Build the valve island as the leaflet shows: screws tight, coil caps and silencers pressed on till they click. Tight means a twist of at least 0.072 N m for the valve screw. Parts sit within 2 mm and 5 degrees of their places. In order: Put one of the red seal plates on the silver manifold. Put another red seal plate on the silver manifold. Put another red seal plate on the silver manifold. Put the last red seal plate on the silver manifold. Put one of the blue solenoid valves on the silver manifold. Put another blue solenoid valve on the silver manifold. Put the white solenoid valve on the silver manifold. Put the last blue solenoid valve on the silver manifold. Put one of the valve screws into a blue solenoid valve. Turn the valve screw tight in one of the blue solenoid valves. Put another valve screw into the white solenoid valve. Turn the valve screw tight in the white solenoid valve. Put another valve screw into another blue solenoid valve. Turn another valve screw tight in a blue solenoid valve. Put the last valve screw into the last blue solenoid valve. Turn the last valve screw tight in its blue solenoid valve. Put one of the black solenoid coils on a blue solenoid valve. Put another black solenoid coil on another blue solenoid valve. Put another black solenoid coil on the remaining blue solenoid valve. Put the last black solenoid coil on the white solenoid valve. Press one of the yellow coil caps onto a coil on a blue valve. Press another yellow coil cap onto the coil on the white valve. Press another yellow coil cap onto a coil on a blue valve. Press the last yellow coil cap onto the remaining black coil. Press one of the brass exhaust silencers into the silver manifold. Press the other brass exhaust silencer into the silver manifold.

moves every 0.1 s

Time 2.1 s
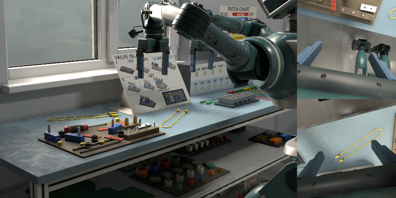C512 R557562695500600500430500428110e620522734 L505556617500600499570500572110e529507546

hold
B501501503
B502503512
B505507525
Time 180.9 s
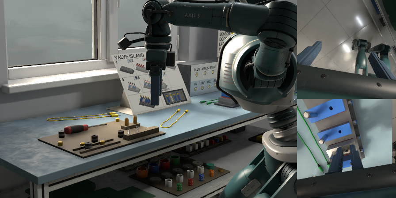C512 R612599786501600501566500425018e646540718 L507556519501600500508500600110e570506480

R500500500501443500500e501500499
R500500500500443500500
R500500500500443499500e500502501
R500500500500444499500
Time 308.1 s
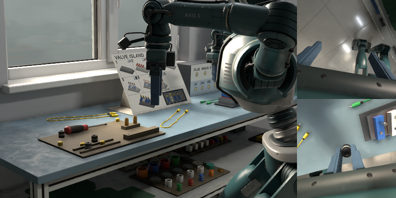C512 R585582764500600500577500564021e645537719 L506556519501600500508500600110e570507480

R539500548e499499501
R539500548e495498504
R540502549502500500500e492498507
R538503548e486500513
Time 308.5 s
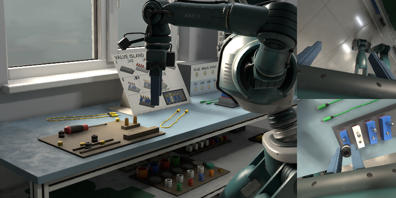C512 R603582786500600500577500564021e643537721 L506556519501600500508500600110e570507480

R534506543
R526509534501500499500
R516509523
R507508511
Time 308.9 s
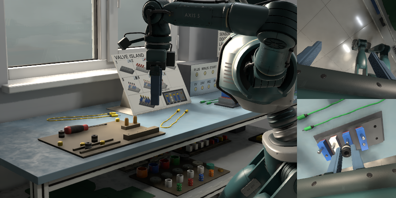C512 R614586798500600501577499564021e636537726 L507556519501600500508500600110e570507479

R501505504
R499502502
hold
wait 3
R499501500
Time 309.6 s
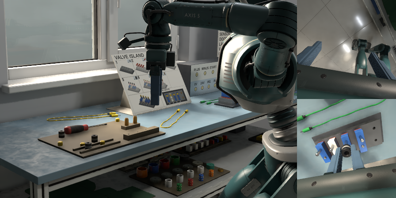C512 R614587799501600501577499564021e635537727 L507556519501600500508500600110e570507480

R499503500
R499505500500500499500
R499505500
R499505500
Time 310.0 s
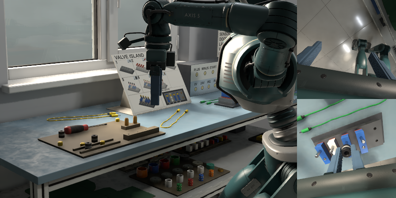C512 R613589799502600501577498564021e635538727 L507556519501600500508500600110e570507480

R500505500
R500505500
R500505500
R500505500
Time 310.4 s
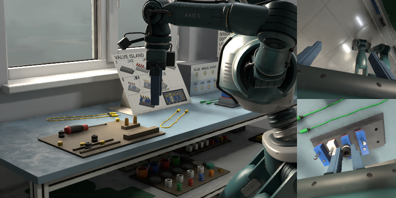C512 R613591799502600501577498564021e635538727 L507556519501600500508500600110e570507480

R500505500
R500505500
R500505500
R500505500
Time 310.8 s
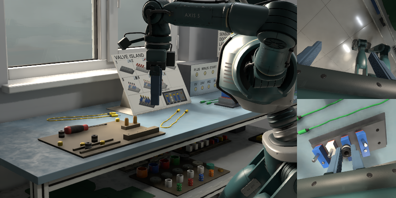C512 R613593799501600501577498564021e635539727 L507556519501600500508500600110e570507480

R500505500
R500505500
R500505500
R500505500
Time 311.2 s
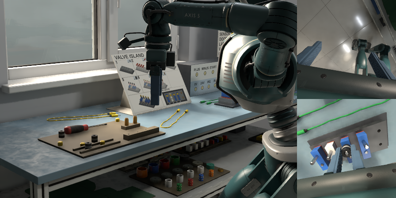C512 R613596799501600501577498564021e635540727 L507556519501600500508500600110e570507480

R500505500
R500504500
hold
hold
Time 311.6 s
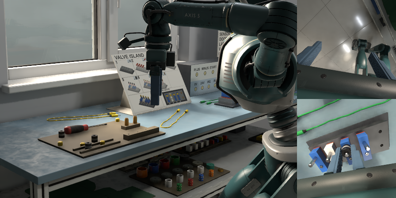C512 R613597799501600501577498564021e635540727 L507556519501600500508500600110e570507480

R500500499500500500511
hold
hold
hold
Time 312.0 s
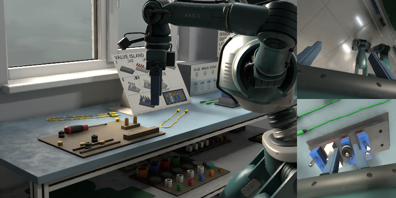C512 R613597799501600501577498564032e636540726 L507556519501600500508500600110e570507480

R500498500
R498486498e501499500
R493474493
R480474478
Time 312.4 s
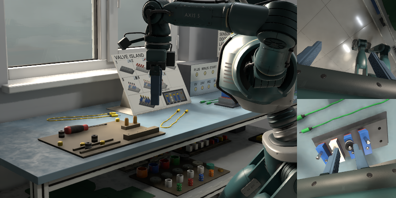C512 R611590796501600501577498564032e637539726 L507556519501600500508500600110e570507480

R466481462
R459489454499500500500e515499488
R457495452e510503492
R456499452e506503495
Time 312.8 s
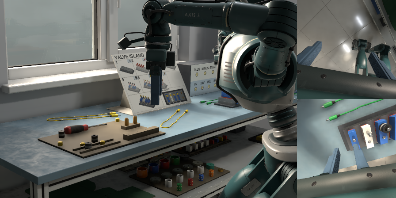C512 R593585776502600502577498564032e643538721 L507556519501600500508500600110e570506479

R456501451e502502498
R455500450e498502502
R455500451e492501507
R455500451e487499511
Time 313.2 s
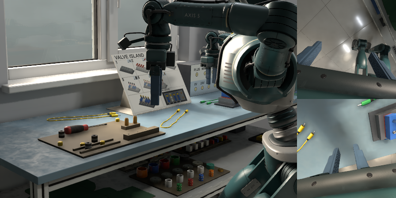C512 R574586754502600502577498564032e642538721 L507556519501600500508500600110e570507480

R455500451e482501515
R455500451e474501519
R454500450e469499521
R455500451e461501523
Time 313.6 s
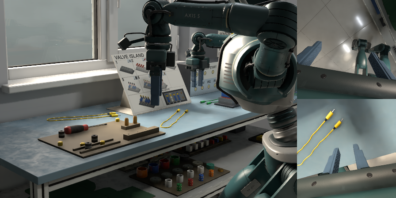C512 R555586732501600501577498564032e631538729 L507557519501600500508500600110e570507480

R456500451
R455500451
R456500451
R456500451
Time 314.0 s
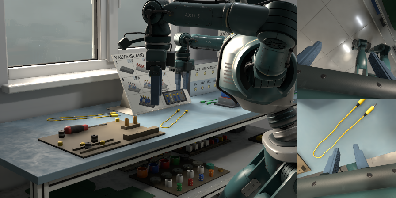C512 R538586712501600501577499564032e608539738 L507556519501600500508500600110e570507480

R456500451499500501503
R456500451
R456500451500500500500
R456500452e429502485
